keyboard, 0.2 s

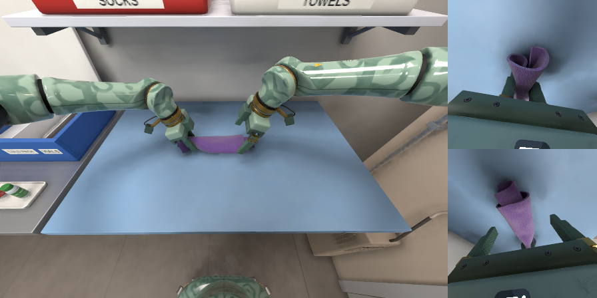R 53 348 351, -38 92 11, 0 12 -99, 110. L -111 411 365, 35 94 0, -1 0 100, 24. Base. Head 0 50. Camera 1230, 0 77 64, 100 0 0

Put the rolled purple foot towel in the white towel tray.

R> a2 f2 w2 L> x2
